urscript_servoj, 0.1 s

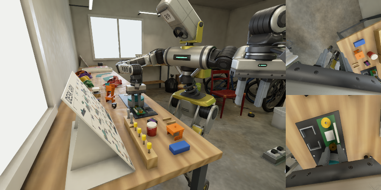R joints 70 41 -80 120 -105 94 6, 356 -126 44, 0 0 -100, 95 -33 0, 24. L joints 143 86 -125 117 -78 105 63, 329 391 209, 0 0 -100, 53 -85 0, 38. Torso joints 382. Base. Camera 796 471 352, -60 -73 -32, -77 64 -1
servoj([1.2160, 0.7158, -1.4000, 2.1003, -1.8375, 1.6447, 0.1134]) # right
rq_move(200) # right
servoj([2.5013, 1.4952, -2.1740, 2.0344, -1.3640, 1.8369, 1.1069]) # left
rq_move(167) # left
set_torso([0.382])
set_base([0.000, 0.000, 0.0000])

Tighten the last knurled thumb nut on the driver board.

servoj([1.1762, 0.7074, -1.3584, 2.1075, -1.8561, 1.6725, 0.5851]) # right
rq_move(214) # right
set_base([0.000, 0.000, -0.0004])
